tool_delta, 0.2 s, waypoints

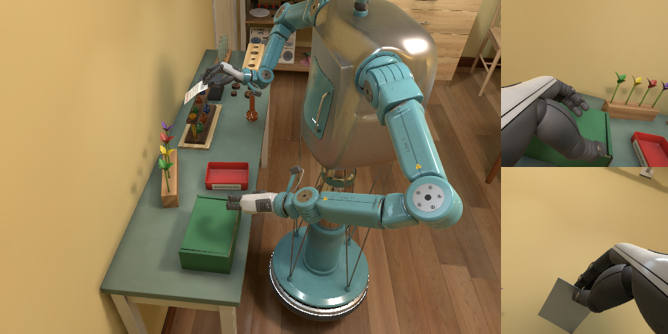R -161 713 1259, -87 39 -29, -41 -91 1, 0, tips 15 40 123, 21 51 125, 4 52 125. L -20 788 756, -32 57 76, 93 6 36, 56, tips 15 -11 125, 21 -82 125, 4 -82 125. Base. Camera 962, 0 67 74, 100 0 0

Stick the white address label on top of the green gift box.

R601488516505506497500t502512496i500492496m500496499 L500501501500500501500t500499500i500500500m500500499 B500500500
